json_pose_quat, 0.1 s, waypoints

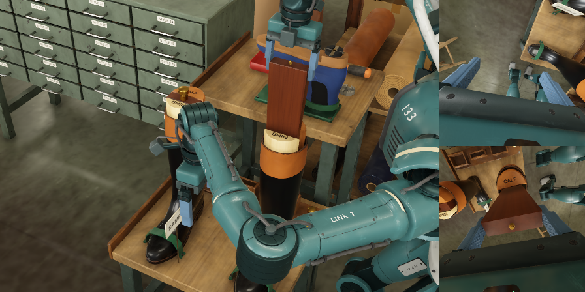R 404 -98 1124, 1 2 -100, -100 6 -1, 92. L 475 245 976, 0 0 -100, 0 -100 0, 110. Base. Camera 100 1016 1801, 31 -72 -62, -92 -40 1
{"right": {"position": [0.404, -0.098, 1.124], "rotation": [0.012, -0.684, 0.729, 0.005], "gripper": 0.092}, "left": {"position": [0.475, 0.245, 0.976], "rotation": [0.000, 1.000, 0.000, 0.000], "gripper": 0.110}, "base": [0.000, 0.000, 0.000]}

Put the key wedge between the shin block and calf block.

{"right": {"position": [0.404, -0.098, 1.064], "rotation": [0.007, -0.683, 0.731, 0.001], "gripper": 0.083}, "base": [0.000, 0.000, 0.001]}
